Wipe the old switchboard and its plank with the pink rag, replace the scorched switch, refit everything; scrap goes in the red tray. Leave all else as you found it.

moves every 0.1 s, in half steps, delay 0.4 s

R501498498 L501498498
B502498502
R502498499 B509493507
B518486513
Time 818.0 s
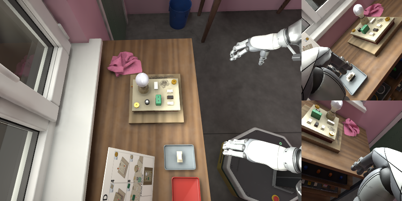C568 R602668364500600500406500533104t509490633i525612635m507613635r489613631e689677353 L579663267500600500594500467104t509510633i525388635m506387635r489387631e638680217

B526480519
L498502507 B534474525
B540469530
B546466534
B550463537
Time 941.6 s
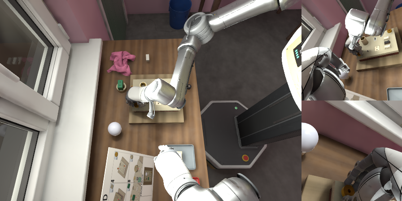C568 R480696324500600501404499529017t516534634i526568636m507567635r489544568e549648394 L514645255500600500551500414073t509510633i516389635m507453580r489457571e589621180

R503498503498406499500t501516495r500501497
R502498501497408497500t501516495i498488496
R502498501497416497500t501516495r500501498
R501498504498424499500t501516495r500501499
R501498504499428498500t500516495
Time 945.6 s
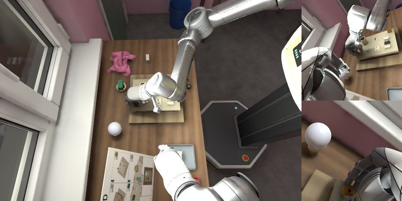C568 R480696324499600501400499504016t516535633i525569635m506566635r489543566e550647400 L513645255500600500551499414073t509510633i516389635m507453580r489457571e589621180

R503498503497406497500t500514496r500501498
R503498503499414496500t500514496
R501496504499422498500t500514496r500502499e463444459
R501496504499422498500t500514496
R503498503499414498500t500514495
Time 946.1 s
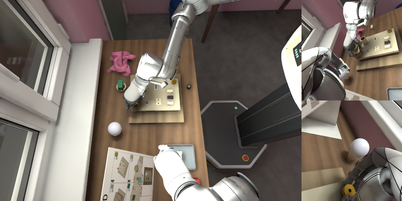C568 R480696324499600502435501424016t516535633i525569635m506567635r489545562e543628416 L513645255500600500551499414073t509510633i516389635m507453580r489457571e589621180

R504496501499422498500t500508498i499494499m500496499
R504496501499456498500t500501500i500499500m500499500r500499500
R504496501501484498500t500499500i500501500m500500499
R505494503m500501500
R505494503500514500500t500500499i500501500
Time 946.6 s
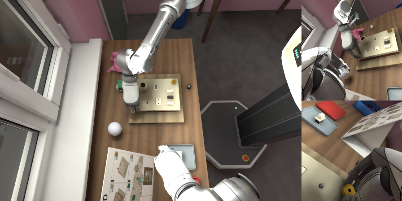C568 R479696324498600501508501400016t516536634i525569635m506567635r489547560e535616406 L514645255500600500551499414073t509510633i516389635m507453580r489457571e589621180

R501494504501552502500t500499500i500501500m500501500e505486546
R501496504500580500500t499497500i500504500m500504500
R504496505498584501500t499494500i500505500m500507499r500499504
R507498502498578501500t499494500i500505500m501507499r500499506e522520546
R508498498496576501500m501503500r500500507
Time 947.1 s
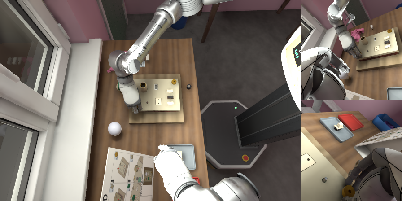C568 R480696324500600500524500403020t516533634i525571635m506569636r489546560e534617401 L513645255500600500551499414073t509510633i516389635m507453580r489457571e589621180

R505500496497582503500i500501500r500499506
R505498496497586505500i500499500r500499505
R504498499499592504500i500498500
R502498499499598502500
R502500499499600502500
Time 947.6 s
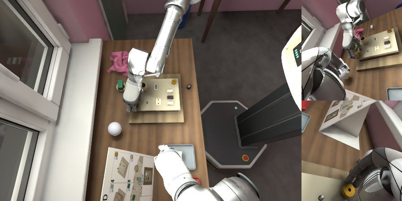C568 R480695324501600501454502411033t515527634i525577635m507577635r489545566e539618415 L514645255500600500551500414073t509510633i516389635m507453580r489457571e589621180

R501500498501598504500
R501500498503598503500e508544404
R503498497503598503500t500502501i500497500m500497500
R504498499502598501500t501505501i500493500m500493500
R504500499502580501500t501508500i500490500m500490500e501512404
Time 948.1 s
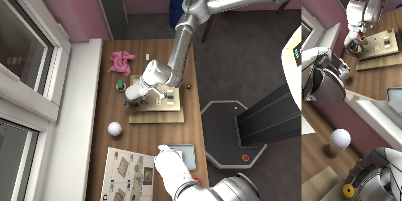C568 R480696324501600499403501478033t515526634i525575635m507576635r489544571e548641408 L514645255500600500551499414073t509510633i516389635m507453580r489457571e589621180

R504500499503542503500t501505500i500495500m500495500
R502498501t501505500i500500499m500495500
Rt500500499i500497499m500498499
R502498501500500500500t500506498i499494498m500496498r500500499
R502498501500482500500t501511496i499491498m500494497r500500497
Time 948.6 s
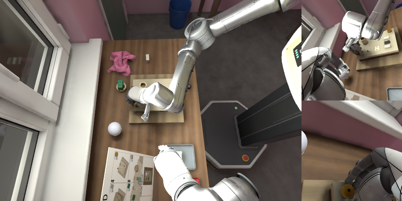C568 R480696323501600499419501559023t515531635i526570636m507570635r489544571e550650383 L513645255500600500551499414073t509510633i516389635m507453580r489457571e589621180

R502496501500444500500t501513497i499491498
R502496501500416500500t501511497r500500497e493480592
R503496503498406501500t501511497m499494498r500500497
R502496501498404499500t501512496i498490497r500500497
R502498501499404498500t501514496m499493497r500500497e489452584
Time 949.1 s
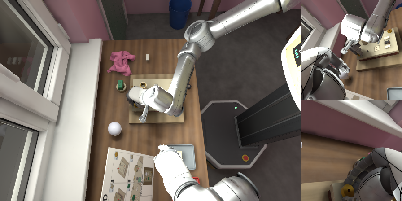C568 R480696324500600501419499559018t516534634i526568635m507567635r489544570e550650383 L513645255500600500551499414073t509510633i516389635m507453580r489457571e589621180

R502496501498404499500t501514496i498489497m500492497r500501497
R502496501498404499500t501514496r500501497
R502498501498404499500t501514496r500501497e467414539
R504498501497406497500t501514496r500501498
R505498503497410497500t501514495m500493497r500501498
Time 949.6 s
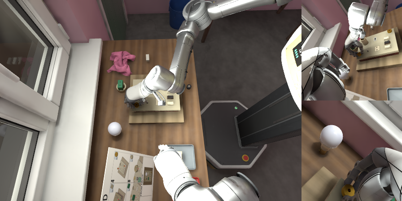C568 R480696324500600502402500479016t516535634i526568636m506566635r489544565e548641407 L513645255500600500551499414073t509510633i516389635m507453580r489457571e589621180

R503498503499420498500t501514495r500501499e458418469
R501496504499428498500t500514495r500501499
R502496501501424498500t500514496i498489496e488518443
R502496501501414498500t500513496
R505496503499430496500t500506499i499495499m500497499
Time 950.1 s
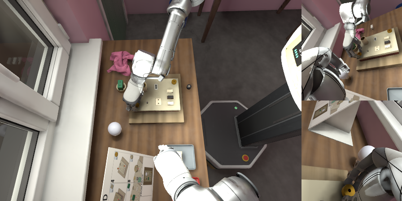C568 R480696324499600501455501411016t516535634i526568636m506566635r489546561e538618415 L513645255500600499551499414073t509510633i516389635m507453580r489457571e589621180

R507496502499464496500t500499500i500500501m499500500
R505494503501488498500i500501500m500501500
R506494505502496499500
R503494503502524501500t500500499i500501499m501501499
R501496504502564501500t500499500i500502500m500501500
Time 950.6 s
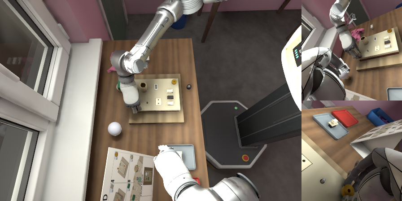C568 R479696324499600500523500403016t516535634i526568636m507566635r489547560e534618401 L513645255500600499551499414073t509510633i516389635m507453580r489457571e589621180

R504498505500586500500t499495500i500506500m500505499r500499501
R506498505496584501500t499493501i499507500m500507500r500498505e517500558
R506498500497580503500i499504499m500507499r500497507e530540545
R508498498497582503500m500503500r500497507
R505498496497588503500i500499500r500499506
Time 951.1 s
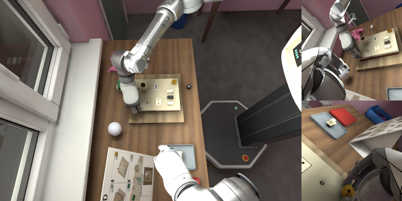C568 R479695324500600502507502400021t516533633i526571636m507570635r489547560e535616405 L513645255500600500551500414073t509510633i516389635m507453580r489457571e589621180

R503498497497592503500m500498500r500500504
R504498499499596502500
R504498499499598504500
R501500498501600504500r500500501
R501500498501600504500e511550407
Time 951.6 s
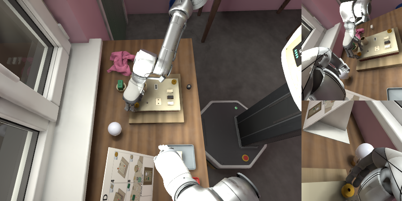C568 R480695324501600501435502424034t515526634i526576635m507577635r489543568e543627416 L513645255500600500551499414073t509510633i516389635m507453580r489457571e589621180

R501500498501598504500t500502500i500498500
R502500499502598501500t501505500i500494500m500496501
R504500499502594501500t501508500i500491500m500493501e503514387
R504498499502562501500t502510500i500494500m500490500
R502496499t501504500i500494500m500494500
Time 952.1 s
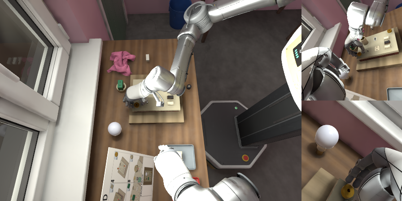C568 R480695324500600499401500514033t514526634i526576636m507575635r489543571e550649396 L513645255500600500551499414073t509510633i516389635m507453580r489457571e589621180

R502496501t500499500i500499499m500494499
Rt500505498i499494498m500497498r500500499
R502498501501496502500t501513496i498492497m500495497r500500497
R502498499501464502500t502519494i498490497m500493496
R502496501500428500500t502517495r500500497
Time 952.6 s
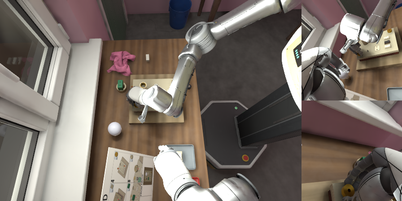C568 R480696323501600500422501563019t516533635i526569636m507568636r489543571e551651381 L513645255500600500551499414073t509510633i516389635m507453580r489457571e589621180

R503496503500408500500t501516495i499490497r500500497e491476598
R501496502498404501500t501515495r500500497
R501496502498404499500t501515495r500500497
R502496501498404499500t501515495r500501497e486448581
R502496501498404499500t501515495r500501497
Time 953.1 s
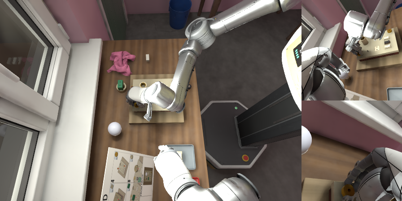C568 R480696324500600501408499540016t516535634i526568636m507567635r489543568e551650389 L514645255500600500551500414073t509510633i516389635m507453580r489457571e589621180

R502496501498404499500t501515495i498489497r500501497
R504496501497406497500t501515495
R504496501497408497500t501515495r500501498
R502498501499414498500t501515496
R501496502499420498500t501515496r500502499
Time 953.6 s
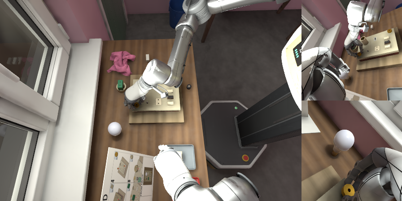C568 R480696324499600502412500453016t516535634i526568636m507567635r489544563e547638412 L513645255500600500551499414073t509510633i516389635m507453580r489457571e589621180

R501496502499422498500t501515496
R502496501499416498500t501515495
R504494501499420496500t501515495
R504488501499452496500t501515495
R504478501t501515495
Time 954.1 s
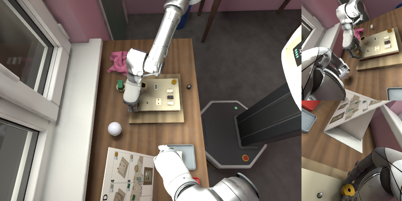C568 R479696324499600501476501403016t516535634i526568636m507567635r489546561e536615412 L514645255500600500551499414073t509510633i516389635m507453580r489457571e589621180

R505464503t501515495
R505462503t501515495
R502478501t501516495m499494498
Rt501516495
Rt501516495
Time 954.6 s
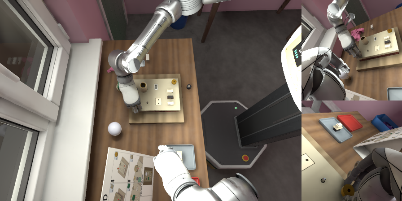C568 R479694324500600500527500404016t516535634i526568636m507566635r489547560e534616401 L513646255500600500551499414073t509510633i516389635m507453580r489457571e589621180

Rt501516495
R499494504500504500500t501516495
R486490510500518500500t501516495
R473492514500530500500t501516495
R462508519500536500500t501516495
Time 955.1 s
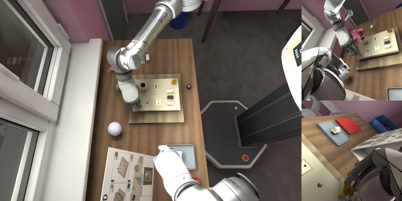C568 R479689324500600500527500404016t516535634i526568636m506566635r489547560e533614402 L513645255500600500551499414073t509510633i516389635m507453580r489457571e589621180

R454522522501538502500t500516495e500506494
R452530522499538502500t500516495e499512488
R453532524499536502500t500516495e499518484
R457536523501536502500t500516495e503520480
R464546519501534502500t500516495e503526474
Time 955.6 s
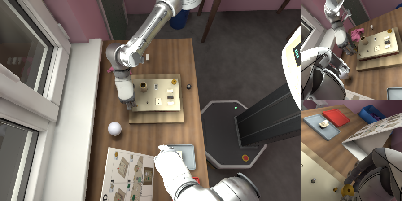C568 R474689326500600501508501400016t516535634i526568636m506566635r489547560e533613404 L514645255500600500551499414073t509510633i516389635m507453580r489457571e589621180

R478574511501526502500t500516495e509544458
R492586507501516502500t500516495e513554450
R501562502501508502500t500516495e511542459
R502528501t500510497i499493498m500496499e507522475
Rt500502500i500498500m500499500e504508486
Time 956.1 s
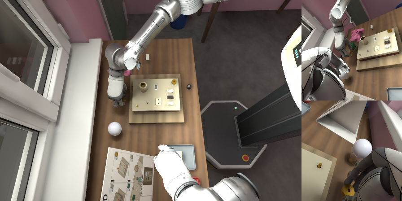C568 R461700331501600501474501403016t516535634i526568636m506566635r489547560e534617400 L513645255500600500551499414073t509510633i516389635m507453580r489457571e589621180

R505498503t500499500i500501500m500501500
hold
Rt500500499i500501500m500501500
Rt500500499i500501500m500501500
Rt500497500i500504500m500504500
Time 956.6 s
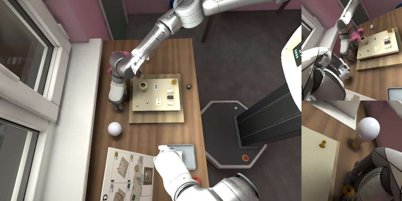C568 R459713332500600501467501406017t516534634i526568636m506567635r489547560e536625393 L513645255500600500551499414073t509510633i516389635m507453580r489457571e589621180

Rt499493500i499506499m500506500r500498504
Rt499494500i499505499r500499506
Rm500504500r500499506
Rt500499500i500500501r500499506
Ri500499500r500498505
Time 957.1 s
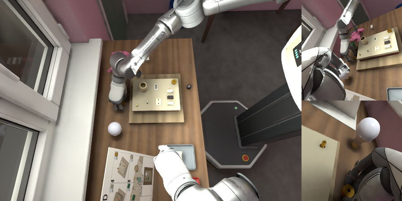C568 R459713332500600501467501406023t515531634i526572636m506570635r489547560e536625393 L513645255500600500551499414073t509510633i516389635m507453580r489457571e589621180

Ri500499500
hold
Rr500500501
hold
hold
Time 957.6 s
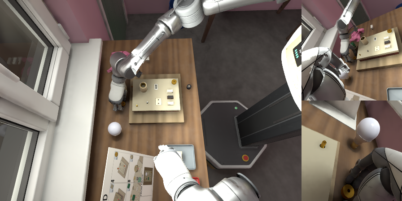C568 R459713332500600501467501406033t515526634i526575636m506575635r489544569e536625393 L513645255500600500551499414073t509510633i516389635m507453580r489457571e589621180

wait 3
R505496503
hold
hold
R504452501498502501500
R504406501498504501500
R507386504501508502500e483424557
R514390506500510500500e488420553
